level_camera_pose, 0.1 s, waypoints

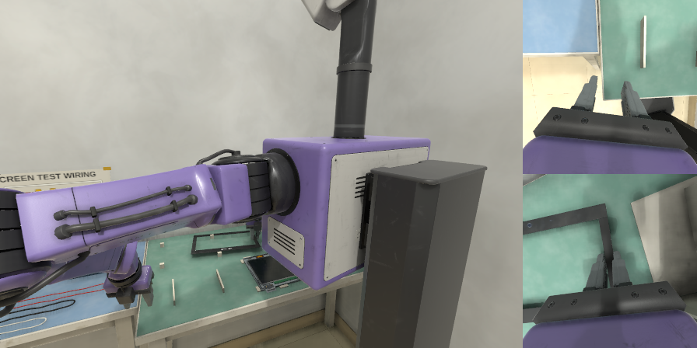R -28 513 1034, -8 93 36, 98 0 22, 15. L -323 463 552, -7 91 42, 98 0 18, 44. Base. Camera 538, 0 21 98, 100 -1 0
R493628508492593536598500522015 L419616388493591542598500518044 B500500500

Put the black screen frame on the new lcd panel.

R493624508492593536598500522009 L419616388493591541598500517044 B500500501
